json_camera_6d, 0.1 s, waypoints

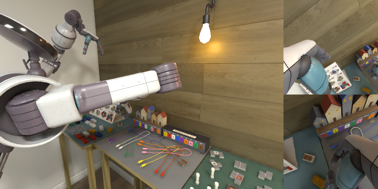R -175 163 1145, -62 59 51, 78 51 35, 8, tips 24 38 133, 26 78 135, 8 54 93. L -359 -313 1066, 2 98 22, -69 17 -71, 119, tips 21 14 152, 30 -130 154, 6 -130 154. Base. Camera 570, -2 -98 -22
{"right": {"position": [-0.175, 0.163, 1.145], "rotation": [0.058, -0.618, 0.784, 0.784, 0.514, 0.347], "gripper": 0.008, "thumb": [0.024, 0.038, 0.133], "index": [0.026, 0.078, 0.135], "middle": [0.008, 0.054, 0.093]}, "left": {"position": [-0.359, -0.313, 1.066], "rotation": [0.727, 0.138, -0.673, -0.687, 0.173, -0.706], "gripper": 0.119, "thumb": [0.021, 0.014, 0.152], "index": [0.030, -0.130, 0.154], "middle": [0.006, -0.130, 0.154]}, "base": [0.000, 0.000, 0.000]}

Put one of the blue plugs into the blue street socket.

{"right": {"position": [-0.150, 0.171, 1.146], "rotation": [-0.121, -0.610, 0.783, 0.865, 0.323, 0.385], "gripper": 0.008, "thumb": [0.024, 0.038, 0.133], "index": [0.026, 0.079, 0.135], "middle": [0.009, 0.054, 0.093]}, "left": {"position": [-0.359, -0.313, 1.066], "rotation": [0.728, 0.139, -0.672, -0.686, 0.171, -0.708], "gripper": 0.119, "thumb": [0.021, 0.014, 0.152], "index": [0.030, -0.130, 0.154], "middle": [0.006, -0.130, 0.154]}, "base": [0.000, 0.000, 0.000]}
